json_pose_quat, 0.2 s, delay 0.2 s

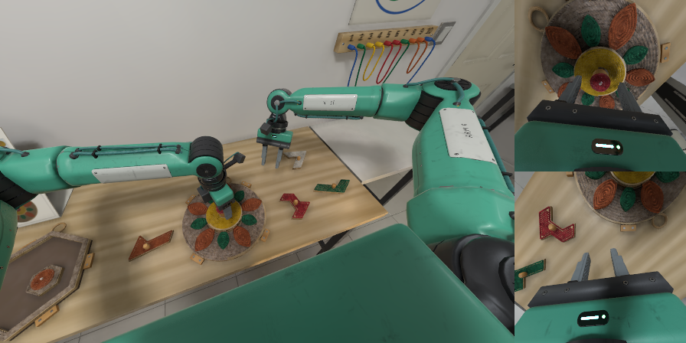R 520 -213 898, -28 21 -94, 59 81 0, 40. L 420 -12 873, 0 0 -100, -95 -30 0, 70. Base. Camera 130 -27 1343, 62 -22 -75, -33 -94 0
{"right": {"position": [0.520, -0.213, 0.898], "rotation": [0.167, -0.306, -0.936, -0.057], "gripper": 0.040}, "left": {"position": [0.420, -0.012, 0.873], "rotation": [0.000, -0.807, 0.591, 0.001], "gripper": 0.070}, "base": [0.000, 0.000, 0.000]}

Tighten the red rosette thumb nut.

{"left": {"position": [0.414, 0.020, 0.934], "rotation": [-0.002, -0.845, 0.534, 0.000]}}
